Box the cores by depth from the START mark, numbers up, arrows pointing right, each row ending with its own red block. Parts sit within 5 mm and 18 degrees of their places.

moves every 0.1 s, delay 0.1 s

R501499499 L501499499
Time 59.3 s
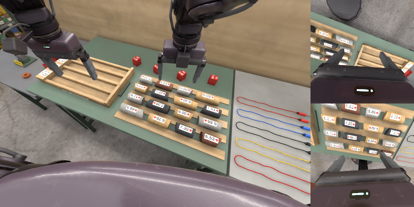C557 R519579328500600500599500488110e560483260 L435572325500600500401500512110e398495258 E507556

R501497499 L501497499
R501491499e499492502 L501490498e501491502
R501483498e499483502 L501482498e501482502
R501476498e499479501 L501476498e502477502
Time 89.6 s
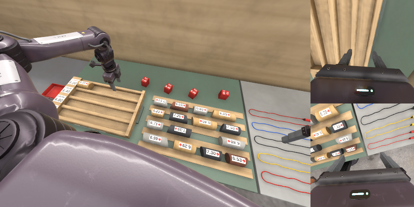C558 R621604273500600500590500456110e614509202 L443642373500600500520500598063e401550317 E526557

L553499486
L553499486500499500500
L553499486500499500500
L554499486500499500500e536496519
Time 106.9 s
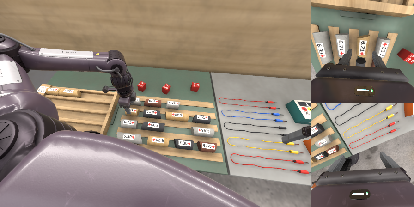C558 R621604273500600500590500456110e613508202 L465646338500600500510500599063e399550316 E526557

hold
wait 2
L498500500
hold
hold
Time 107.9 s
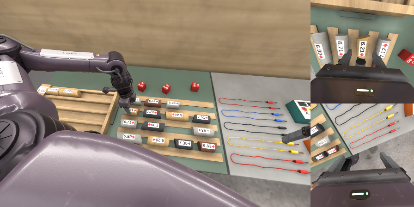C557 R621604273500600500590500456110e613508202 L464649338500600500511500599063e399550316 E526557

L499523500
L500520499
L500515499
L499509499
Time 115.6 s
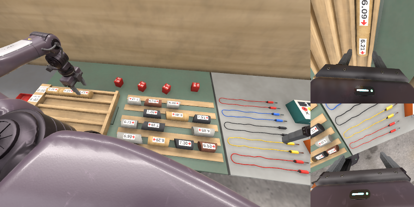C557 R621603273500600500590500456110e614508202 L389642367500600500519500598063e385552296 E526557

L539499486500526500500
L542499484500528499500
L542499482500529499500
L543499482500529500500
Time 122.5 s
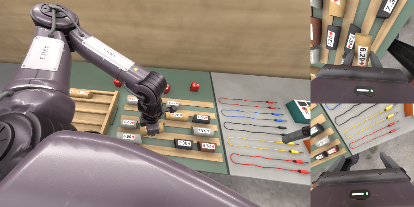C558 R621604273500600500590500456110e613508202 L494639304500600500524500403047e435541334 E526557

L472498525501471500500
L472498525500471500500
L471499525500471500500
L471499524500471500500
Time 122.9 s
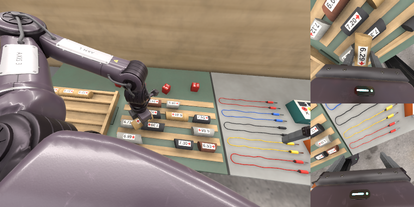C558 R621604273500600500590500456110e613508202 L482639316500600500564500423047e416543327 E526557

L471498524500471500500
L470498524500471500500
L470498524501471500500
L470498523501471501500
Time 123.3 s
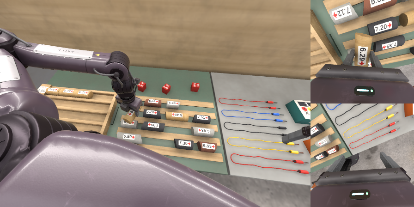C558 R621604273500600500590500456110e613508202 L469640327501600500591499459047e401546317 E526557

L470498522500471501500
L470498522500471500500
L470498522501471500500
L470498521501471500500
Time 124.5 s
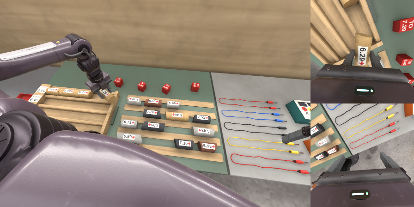C558 R621604273500600500590500456110e614508202 L427640355500600500559500581047e386552298 E526557

L468497517500472501500
L472498515500475501500
L478500511501480500500
L485501507501486500500
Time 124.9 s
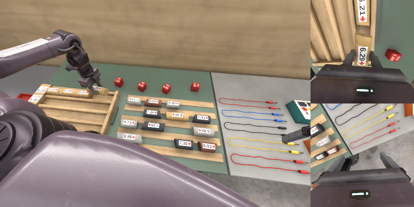C558 R621604273500600500590500456110e614508202 L414640363500600500522500598047e386552298 E526557

L491500503500492501500
L497499500500497501500
hold
hold
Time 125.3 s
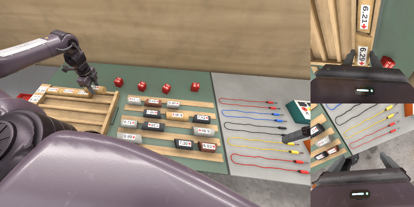C558 R621604273500600500590500456110e614508202 L410641365500600500511500599047e386552298 E526557

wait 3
L502497498
hold
hold
L501497498
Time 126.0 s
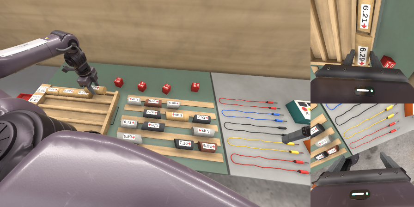C558 R621604273500600500590500456110e614508202 L411641365500600500512500599047e386552298 E526557

hold
hold
L501503499
L501509499
L501515498
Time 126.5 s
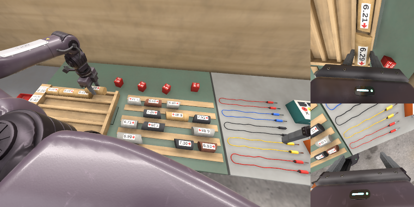C558 R621604273500600500590500456110e614508202 L411643365500600500512500599047e386552299 E526557

L501518498
L500518499
L499516499
L499512498
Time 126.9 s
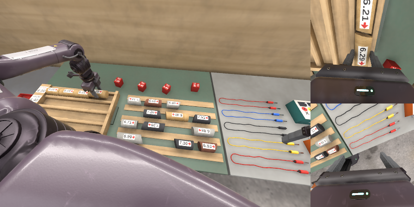C558 R621604273500600500590500456110e614508202 L411651365500600500512500599047e388552300 E526557

L499508498
L499505499
L499502499
L499500499
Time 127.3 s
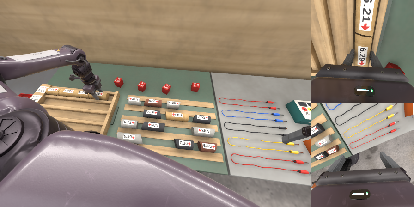C558 R621604273500600500590500456110e614508202 L410656365500600500512500599047e388553302 E526557

hold
hold
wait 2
L499499498500500500500
hold
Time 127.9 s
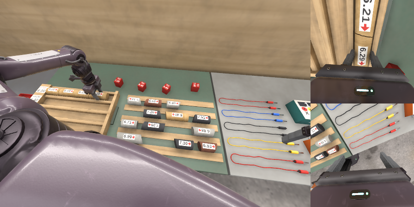C558 R621604273500600500590500456110e614508202 L410656365500600500512500599047e388553302 E526557

hold
hold
L500500498500500500516
hold
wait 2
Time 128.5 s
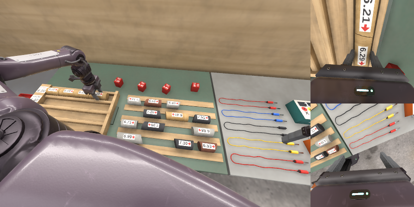C558 R621604273500600500590500456110e613508202 L410656365501600500512499599047e388553302 E526557

hold
hold
hold
hold
L500496499
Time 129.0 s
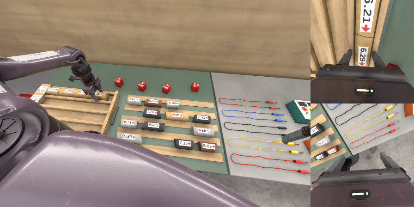C558 R621604273500600500590500456110e614508202 L410657365501600500512500599063e388553302 E526557

L500489499
L501479499
L503468500
L507467501500501500500
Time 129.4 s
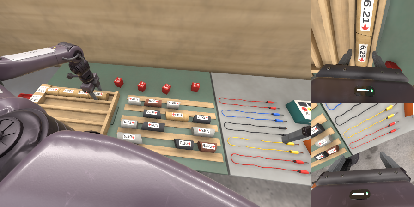C558 R621604273500600500590500456110e614508202 L410650365501600500512500599063e387553300 E526557

L515477504500503501500
L526490508500504501500
L538496512500506500500
L545499514500507500500
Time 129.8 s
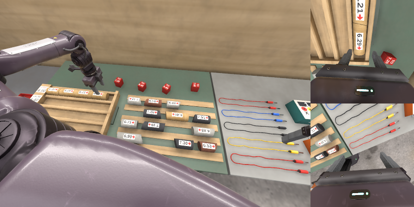C557 R621604273500600500590500456110e614508203 L419642368500600500516500599063e388552302 E526557

Re500500503 L549499515500508500500e527494532
L550499514500509500500
L550498515500509500500
L550500515500508500500
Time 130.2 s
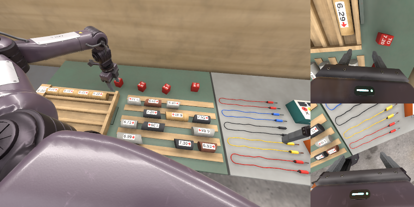C558 R621604273500600500590500456110e613508202 L440642375500600500529500596063e399550315 E526557

L551500516500508500500
L550501515500508500500
L548502515500508499500
L543504513500507499500
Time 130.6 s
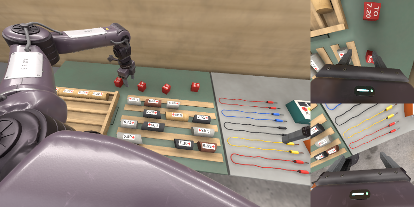C558 R621604273500600500590500456110e613508202 L462643382500600499541501591063e416550327 E526557

L534505510501506500500
L524505506501505500500
L513503503
L505501502
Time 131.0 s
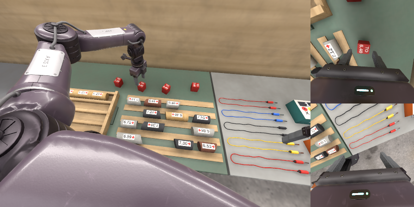C558 R621604273500600500590500456110e613508202 L476645386500600500548500588063e430551333 E526557

hold
L499499499
hold
hold
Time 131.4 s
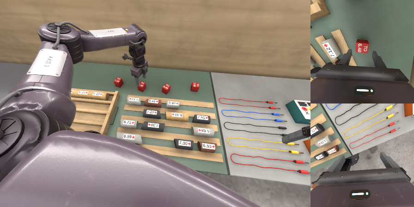C558 R621604273500600500590500456110e613508202 L477645387500600500548500588063e432552333 E526557

L499499499
hold
L498499499
Le504497502
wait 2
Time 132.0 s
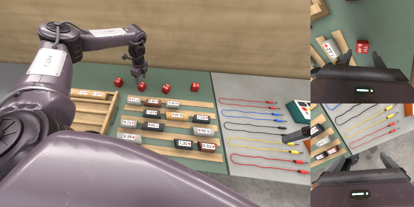C558 R621604273500600500590500456110e613509202 L476646387500600500548500588063e431551333 E526557

hold
L499507499500501500500
L499516499
L499522499
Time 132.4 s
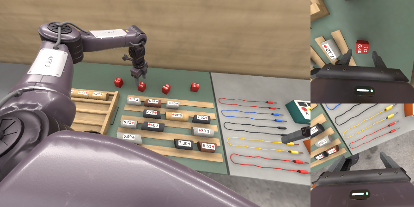C558 R621604273500600500590500456110e613508202 L476648387500600500549500587063e432552333 E526557

L499523498
L499520499
L499515499
L500509499
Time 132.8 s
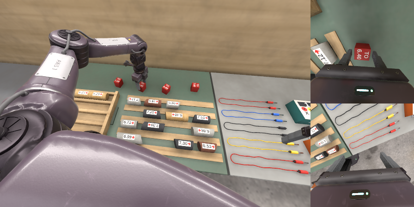C558 R621604273500600500590500456110e613508202 L476658387500600500549500587063e434556334 E526557

L500504499
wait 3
L499499499500500500467
hold
hold
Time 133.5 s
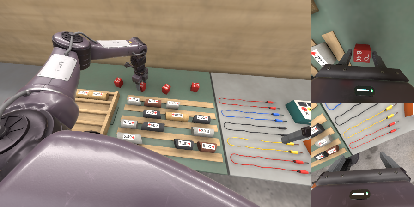C558 R621604273500600500590500456110e613508202 L476660387500600500549500587063e435558334 E526557

hold
hold
hold
L499496498
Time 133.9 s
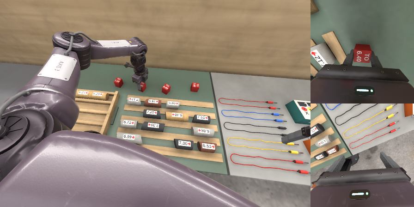C558 R621604273500600500590500456110e613508202 L476660387500600500549500587047e435558334 E526557

L499491498
L499479499
L499463499
L496457497500499500500
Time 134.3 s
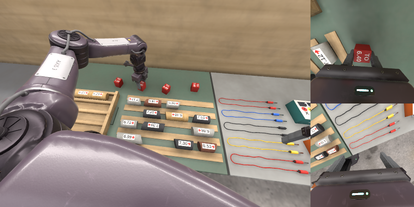C558 R621604273500600500590500456110e613508202 L476655387500600500549500587046e433556333 E526557

Re500500504 L490462494500498500500e488477496
L480475489500496500500e480479493
L470488484500493500500
L462497480499491500500
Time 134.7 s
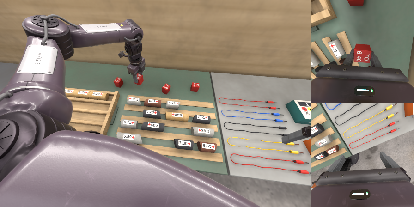C558 R621604273500600500590500456110e613508202 L471639385500600501546499589046e425546331 E526557

L456500477499489500500
L453500476500489500500
L453499475500489500500
L455499476500489500500
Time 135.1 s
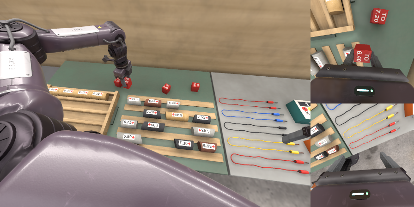C558 R621603273500600500590500456110e613508202 L453639375500600500532500595046e407547322 E526557

L456499477500490500500
L461500479500491500500
L469502483500493500500
L479502489500495500500
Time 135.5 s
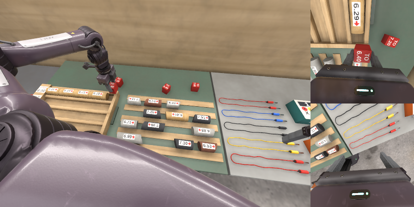C558 R621603273500600500590500456110e613508202 L434639366500600500516500599046e393550308 E526557

L489501493
L496500497
hold
hold
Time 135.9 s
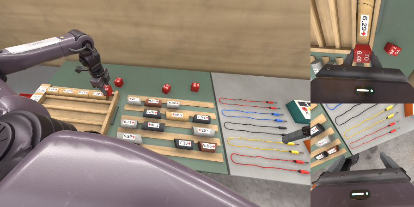C558 R621603273500600500590500456110e614508202 L428640363500600500512500599046e389551303 E526557

L500499499500499500500
hold
hold
hold
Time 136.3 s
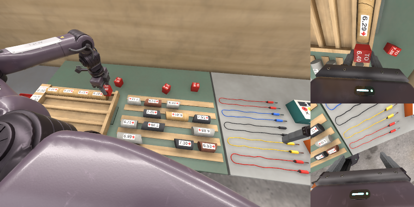C558 R621603273500600500590500456110e613508202 L428640363500600500511500599046e389551303 E526557

L501499499
L502499499
hold
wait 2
L499505498
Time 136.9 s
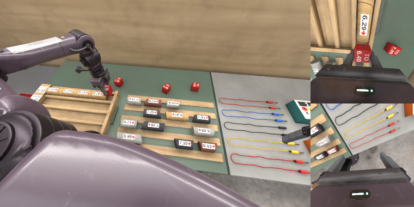C558 R621603273500600500590500456110e613508202 L429640363500600500511500599046e389551304 E526557

L499511498
L500516499
L500520499
L500520498
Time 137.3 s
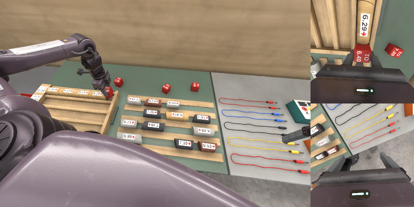C558 R621603273500600500590500456110e613508202 L428644363500600500511500599046e390551305 E526557

L500517499
L500513499
L500510498e504499506
L500506498e503498506
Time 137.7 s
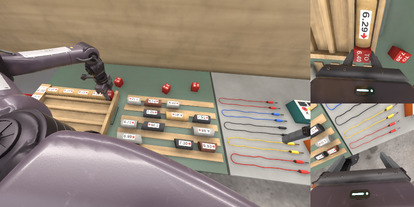C558 R621603273500600500590500456110e613508202 L428653363500600500511500599046e391552306 E526557

L500503499
L500501499
L500500499
hold
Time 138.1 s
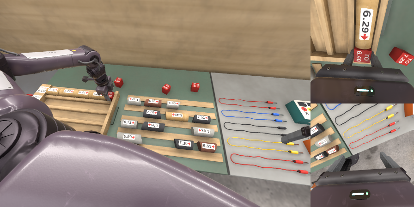C558 R621604273500600500590500456110e614508202 L428656363500600500511500599046e392552307 E526557

hold
L500499499500501501517
hold
L500499499500500500500
hold
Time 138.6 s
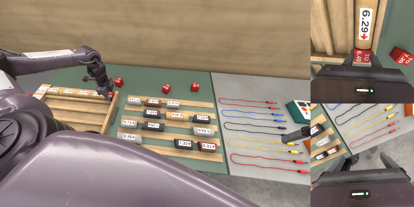C558 R621604273500600500590500456110e614508202 L428656363500600500512500599047e392552308 E526557

hold
hold
L500498498
L500492499
L500485499
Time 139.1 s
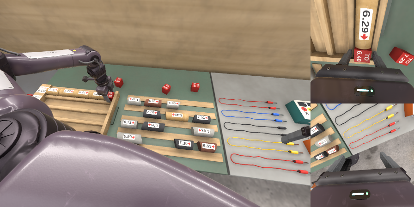C558 R621604273500600500590500456110e614508202 L428656363500600500512500599063e392552307 E526557

L501474499500501500500
L503467498500502500500
L508475496500507500500
L515488494500513500500
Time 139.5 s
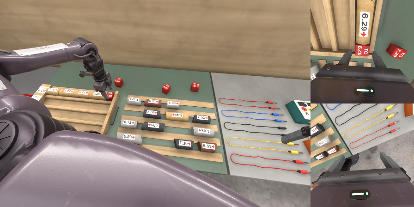C558 R621604273500600500590500456110e614508202 L429645362500600500513500599063e390551305 E526557

L522496492500519500500
L528499490500524500500
L531499489500527500500
L533499489500529500500e514495515
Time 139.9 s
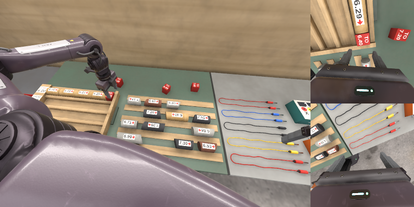C558 R621604273500600500590500456110e614508202 L438643359500600500540500592063e392551307 E526557

L533499488500529500500e515495516
L533499488500529500500e515494516
L532500488500529500500
L532499489500529500500
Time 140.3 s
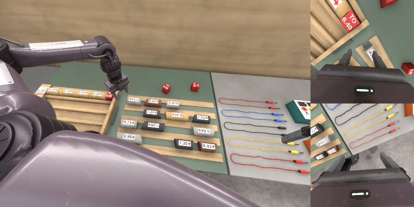C558 R621604273500600500590500456110e613508202 L452642355500600500576500565063e397548313 E526557

L532499488499528500500
L533499488499528499500
L533500488500529499500
L532500489500529500500
